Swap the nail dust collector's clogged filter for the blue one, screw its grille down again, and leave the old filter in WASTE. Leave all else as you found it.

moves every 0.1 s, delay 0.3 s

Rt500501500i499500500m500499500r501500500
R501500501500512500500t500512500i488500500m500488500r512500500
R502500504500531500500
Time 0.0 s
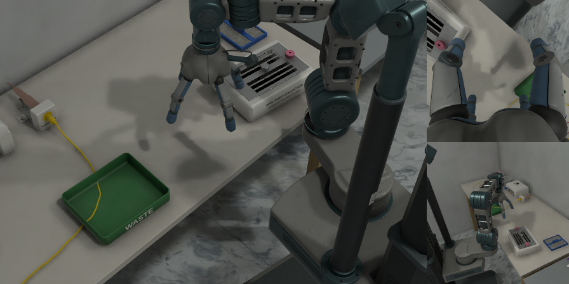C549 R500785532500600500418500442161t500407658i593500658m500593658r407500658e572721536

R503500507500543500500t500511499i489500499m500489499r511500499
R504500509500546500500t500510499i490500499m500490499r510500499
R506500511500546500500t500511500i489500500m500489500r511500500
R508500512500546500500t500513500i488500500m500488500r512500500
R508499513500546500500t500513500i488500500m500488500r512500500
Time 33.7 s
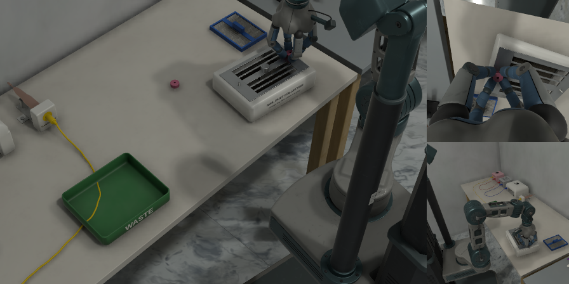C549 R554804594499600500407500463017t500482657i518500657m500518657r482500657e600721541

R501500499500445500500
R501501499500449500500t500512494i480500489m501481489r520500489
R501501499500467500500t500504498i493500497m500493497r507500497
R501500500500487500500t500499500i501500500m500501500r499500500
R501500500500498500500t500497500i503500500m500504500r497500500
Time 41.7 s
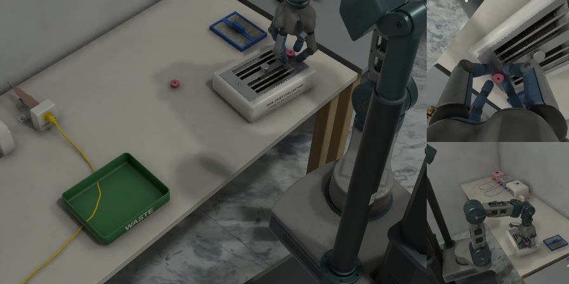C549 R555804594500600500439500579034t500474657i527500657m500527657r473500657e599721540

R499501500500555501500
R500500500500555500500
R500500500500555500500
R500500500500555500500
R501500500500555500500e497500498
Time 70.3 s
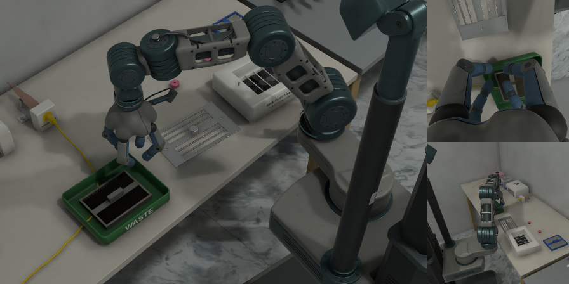C549 R463803515500600500465500406039t500471658i529500657m500529657r472500657e535731529

R525498550500514499500
R524498550500514500500
R525499550500513500500
R525500550500513499500e519501517
R525500550501514499500
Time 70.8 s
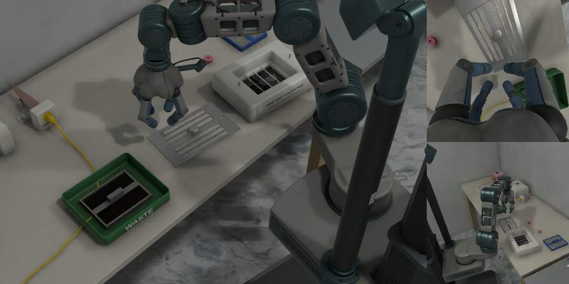C549 R476802542500600500442500418039t500471658i529500657m500529657r471500657e549727540

R525500550501514500500
R525500549500513500500
R525501550500513500500
R524502549500514500500
R525502549501514500500
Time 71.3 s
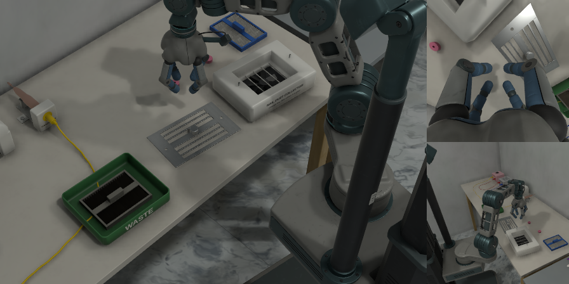C549 R490801569500600500424500436039t500471658i529500657m500529657r471500657e559727549

R525502550501514500500
R525502550500513500500
R525503550500513499500
R525503550501514500500
R524504549501514500500
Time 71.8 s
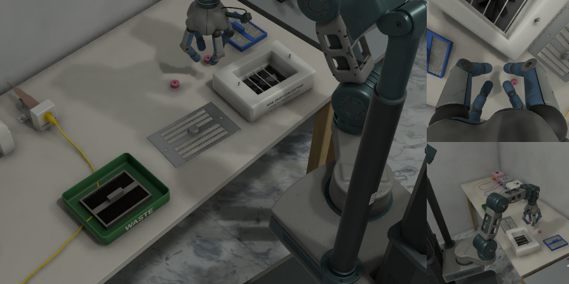C549 R503802597500600500409499457039t500471658i529500657m500529657r471500657e564729558

R524505549501514500500e502515525
R522506546501513500500
R521506540500513500500
R515506531500514500500
R510507522501514500500
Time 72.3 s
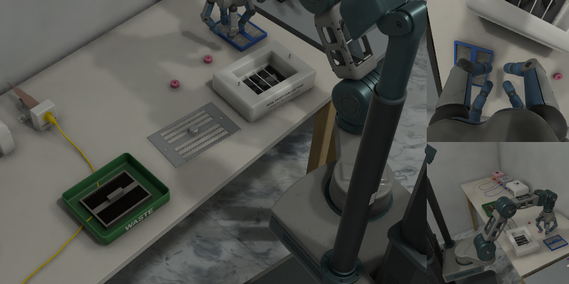C549 R517805624500600500402500482039t500471658i529500657m500529657r471500657e565736571

R506505513501511500500
R502502505
hold
hold
hold
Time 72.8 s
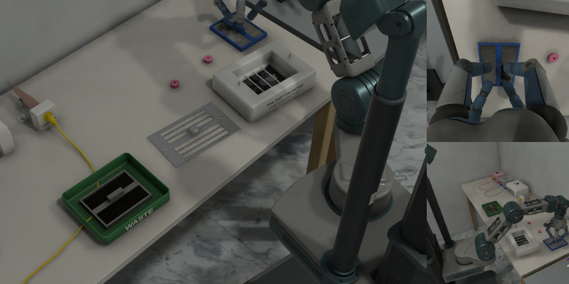C549 R523808637500600500400500505039t500471658i529500657m500529657r471500657e564740578

R498511499t500506500i495500500m500495500r505500500
R497520499
R497520499t500506500i495500500m500495500
R499515499t500506500i495500500m500495500r505500500
R500508499t500506500i495500500m500495500r505500500
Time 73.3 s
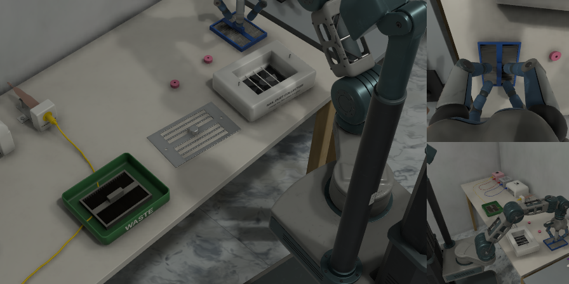C549 R523811637500600500400500505035t500474658i528500657m500527657r473500657e564741578

R500503500t500506500i495500500m500495500r505500500
Rt500506500i495500500m500495500r505500500
Rt500500499i500500499m500500499r505500500
Rt500503499i498500499m500497499r501500500
Rt500508496i489500495m500489495r508500496
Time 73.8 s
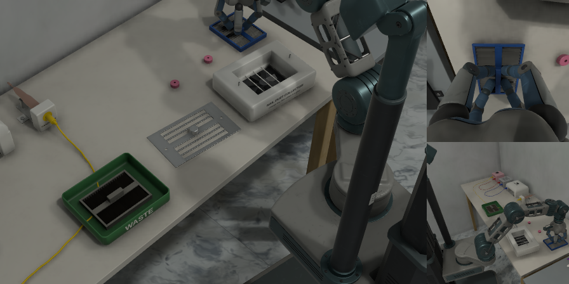C549 R522816636500600500400500504021t500481658i521500658m500521658r480500657e564741578

Rt500514494i481500491m500481491r516500491
Rt500517491i476500487m500476487r522500487
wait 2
R500490500500492500500t500515492r520500489
R501479497500483500500
R503469489500478500500
R506465480500476500500
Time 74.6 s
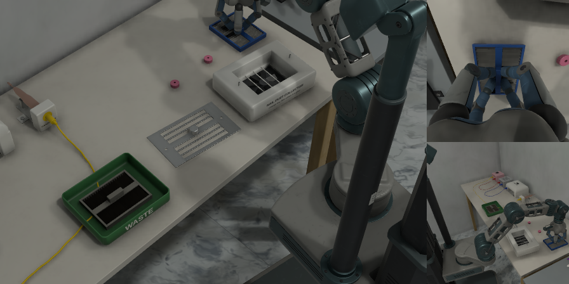C549 R522815636500600500400500500016t500484657i519500657m500519657r483500656e564741578

R509467469500475500500
R511472461500475500500
R512478456500475500500
R513484453499474500500
R513489451499474499500
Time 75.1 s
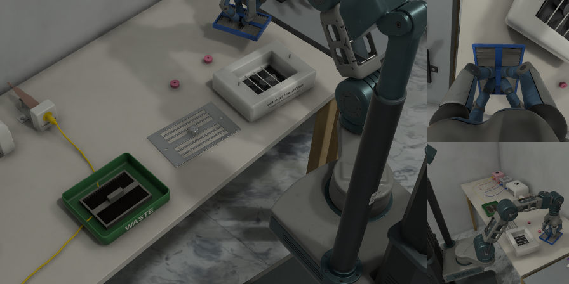C549 R526798624500600501410500456016t500484657i519500657m500519657r483500657e571732567

R513493451499475499500
R513498451499475500500
R513501453499475500500
R512504458499475500500
R509506466499475500500
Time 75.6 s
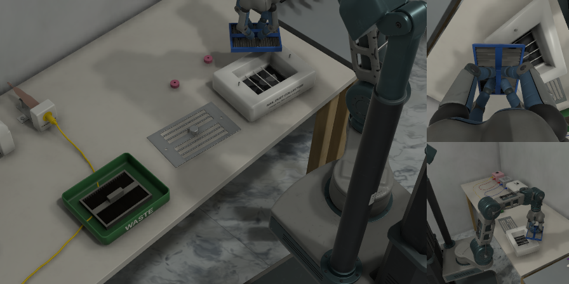C549 R533793598500600501441500420016t500484657i519500657m500519657r483500657e587723549

R506507477499475499500
R503507488499477499500
R501505494499485500500
R501503497
hold
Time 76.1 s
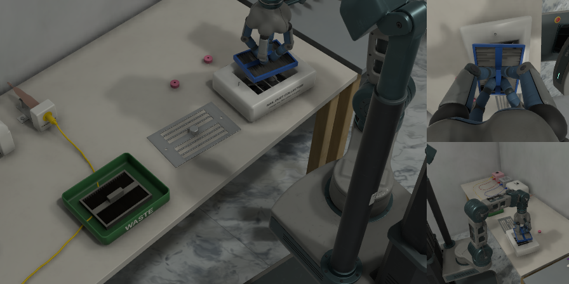C549 R537796582500600500483500401016t500484657i519500657m500519657r483500657e596721541

hold
Rm501478488
Rm501478488
Rm501478488
R500502500m501478488
R500505500m502478488
R499506500m502478488
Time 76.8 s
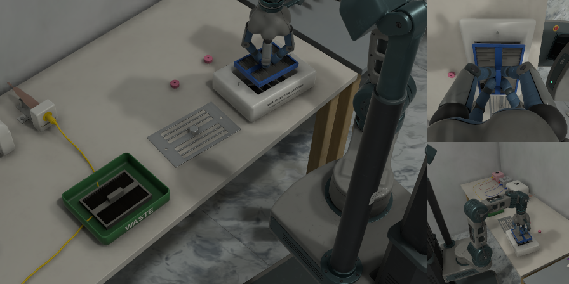C549 R538797581500600500488500401016t500484657i519500657m500519657r483500657e597721541

R500506500500499500500m502478488
R500506500m502478488
R500505500m502478488
R500505500m502478488
R500505500m502478488
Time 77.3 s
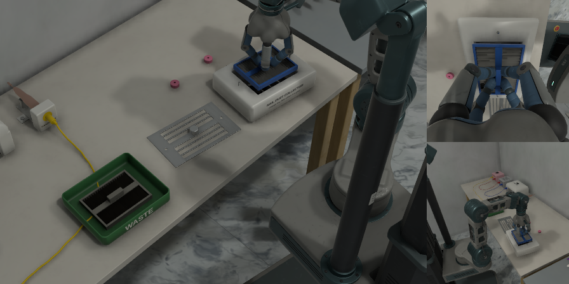C549 R538800581500600500489500401016t500484657i519500657m500519657r483500657e596721541

R500506500m502478488
R500506500m502478488
R501505500m502478488
R500505500m502478488
R500506500m502478488
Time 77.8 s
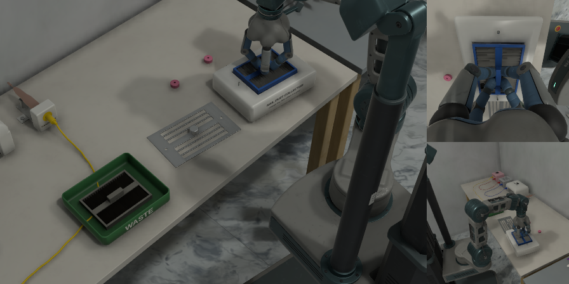C549 R537803581500600500489500401016t500484657i519500657m500519657r483500657e595721542

R500506500m502478488
R501505500m502478488
R500505500m502478488
R500506500m502478488
R500506500m502478488
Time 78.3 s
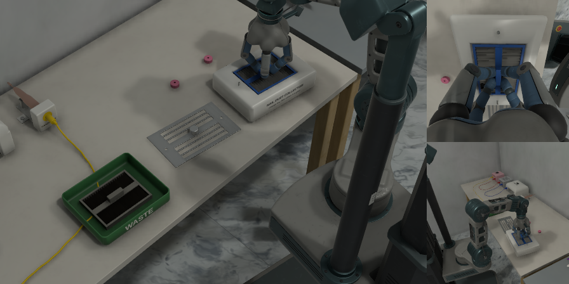C549 R538806581500600500489500401016t500484657i519500657m500519657r483500657e595721542

R500505500m502478488
R500505500t500511494i483500491m502483491r515500492
R500504500t500504498i494500497m501494497r505500497
R500502500t500499500i501500500m500501500r499500500
R500500500t500497500i503500500m500503500r497500500
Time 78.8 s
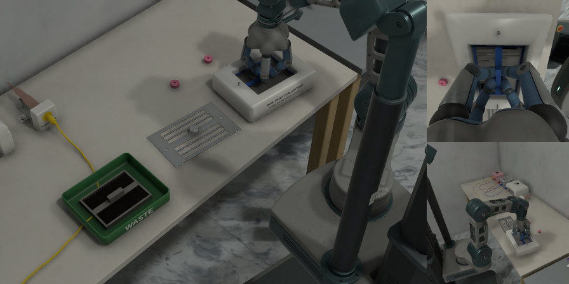C549 R538809581500600500489500401016t500484657i519500657m500519657r483500657e594721543

Rt500495500i505500500m500505500r495500500
Rt500487500i512500500m500511500r488500500
Rt500486500i512500500m500512500r487500500
Rt500487500i508500500m500508500r493500501
Rt500492499i502500500m500503500
Rt500500499i497500499m500497499r502500499
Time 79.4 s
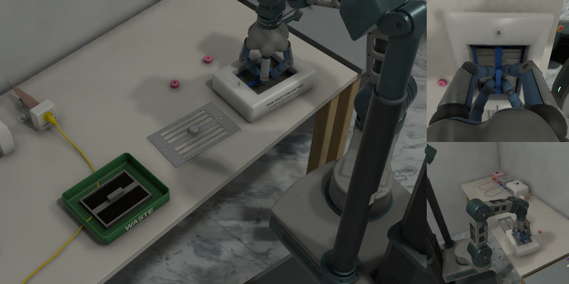C549 R538809581500600500489500401033t500475657i528500657m500527657r475500657e594721543

R500500500500499500500t500509498i489500496m500488496r510500496
Rt500516496i481500493m500480492r518500492
Rt500516495i479500491m500479491r520500491
Rt500495502i506500503m500505503r495500503
Rt500491504i512500505m500513505r489500505
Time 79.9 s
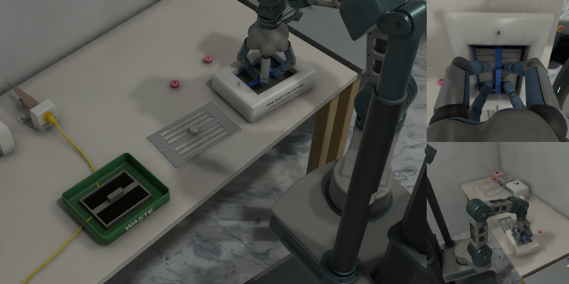C549 R538809581500600500489500401036t500471656i527500655m500526655r474500655e594721543

Rt500489505i514500506m500515506r487500505
Rt500497502i507500503m500508503r493500503
R500493500i501500501m500502501r498500501
R500484499t500501500r501500500
R495478495i499500499m500499499
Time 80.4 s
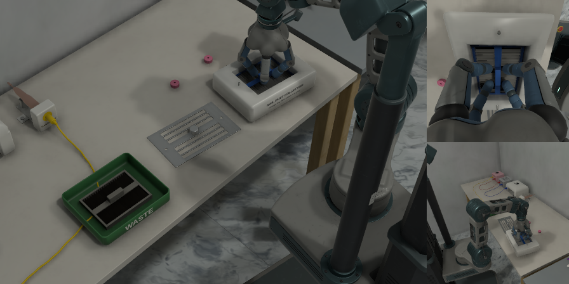C549 R538809581500600500489500401041t500470658i530500658m500530658r470500658e594721543

R488477489r501500499
R477482479
R467489470m500499500
R461496465
R460501463500501500500
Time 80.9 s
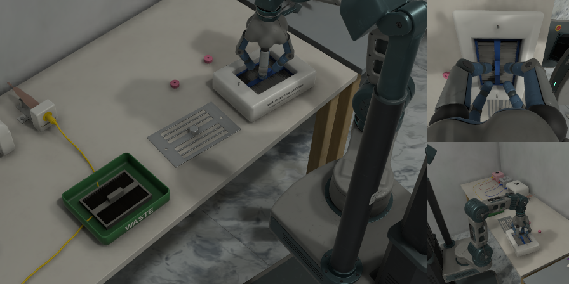C549 R534800578500600500489500401041t500470658i530500657m500530657r470500658e594721541

R461505463
R461508464
R461512464
R463514465500501500500
R467516469
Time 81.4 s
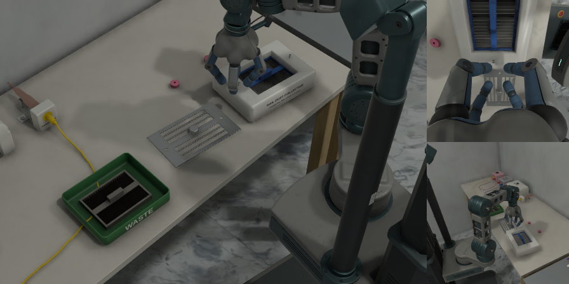C549 R513799558500600500488500401040t500470658i530500657m500529658r471500657e580721541

R472516474
R481516482
R489514490499500501500
R496509495
hold
